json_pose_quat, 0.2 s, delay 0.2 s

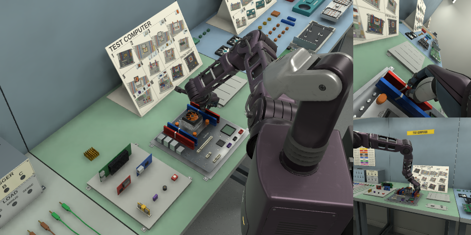R 222 -595 42, 3 -2 -100, -51 -86 1, 0, tips 13 34 104, 20 47 105, 5 47 105, -8 36 47, -18 35 43. Base. Camera 218 425 1043, 8 -69 -72, -99 -11 0
{"arm": {"position": [0.222, -0.595, 0.042], "rotation": [0.008, 0.965, -0.262, 0.016], "gripper": 0.000, "thumb": [0.013, 0.034, 0.104], "index": [0.020, 0.047, 0.105], "middle": [0.005, 0.047, 0.105], "ring": [-0.008, 0.036, 0.047], "little": [-0.018, 0.035, 0.043]}, "base": [0.000, 0.000, 0.000]}

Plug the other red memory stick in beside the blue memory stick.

{"arm": {"position": [0.221, -0.594, 0.037], "rotation": [0.003, 0.965, -0.262, 0.014], "thumb": [0.022, 0.079, 0.067], "index": [0.014, 0.022, 0.090], "middle": [0.003, 0.021, 0.087]}}
